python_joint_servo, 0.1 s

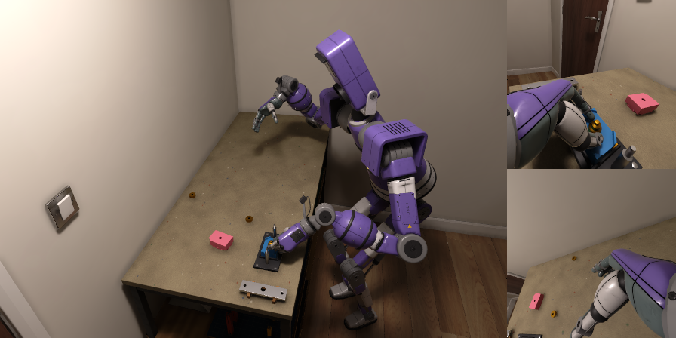R joints 23 55 49 137 -93 92 -86, 393 -296 266, 30 81 -51, 73 -54 -42, 96, tips 15 -12 123, 21 106 124, 4 106 125, -13 107 122. L joints 29 40 -12 130 12 -65 92, 509 203 47, 45 -52 -72, -76 -65 0, 15, tips 16 -25 124, 16 -65 125, 6 -45 63, -10 -43 56. Torso joints 376. Base. Camera 744 1070 975, -17 -81 -56, -97 24 -5
right.servo_j([0.406, 0.958, 0.849, 2.385, -1.625, 1.610, -1.497])
right.gripper.move(0.096)
right.move_thumb(0.015, -0.012, 0.123)
right.move_index(0.021, 0.106, 0.124)
right.move_middle(0.004, 0.106, 0.125)
right.move_ring(-0.013, 0.107, 0.122)
left.servo_j([0.499, 0.695, -0.215, 2.263, 0.204, -1.126, 1.614])
left.gripper.move(0.015)
left.move_thumb(0.016, -0.025, 0.124)
left.move_index(0.016, -0.065, 0.125)
left.move_middle(0.006, -0.045, 0.063)
left.move_ring(-0.010, -0.043, 0.056)
torso.move(0.376)
base.move(0.000, 0.000, 0.000)

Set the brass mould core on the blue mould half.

right.servo_j([0.405, 0.957, 0.849, 2.386, -1.626, 1.610, -1.498])
left.servo_j([0.461, 0.771, -0.149, 2.327, 0.273, -1.144, 1.637])
left.gripper.move(0.024)
left.move_thumb(0.015, -0.020, 0.124)
left.move_index(0.015, -0.073, 0.125)
left.move_middle(0.006, -0.043, 0.070)
left.move_ring(-0.010, -0.042, 0.061)
